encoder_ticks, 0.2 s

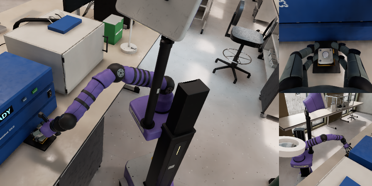R joints -87 60 38 64 94 -66 10, 26 741 73, 51 52 -69, 71 -70 0, 31, tips 18 -24 147, 18 23 146, -18 27 147, -18 -27 147. Torso joints 559. Camera -803 701 1031, 65 -40 -65, -42 -90 13
1058,2732,2476,2771,3114,1296,2158,31,18,-24,147,18,23,146,-18,27,147,-18,-27,147,559

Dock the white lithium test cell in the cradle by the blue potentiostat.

1057,2739,2472,2776,3108,1301,2170,31,18,-24,147,18,24,147,-18,-3,136,-18,3,136,559
